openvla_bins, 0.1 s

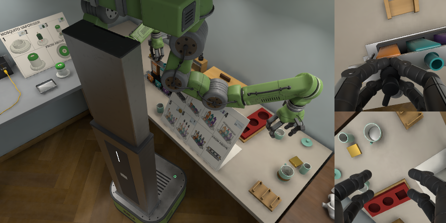R 469 81 996, 1 66 75, -99 8 -6, 56, tips 18 -36 146, 18 36 147, -18 36 147, -18 -36 146. L -61 -328 1468, 1 66 75, 44 67 -60, 0, tips 20 7 146, 18 -9 147, -18 -11 146, -18 12 146. Base. Camera 1039, -1 -66 -75

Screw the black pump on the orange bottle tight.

128 128 128 128 128 128 115 128 128 128 128 128 128 128 128 128 128 128 128 128 128 128 128 128 128 0 128 129 129 128 127 129 128 126 128 128 129 129 128 128 128
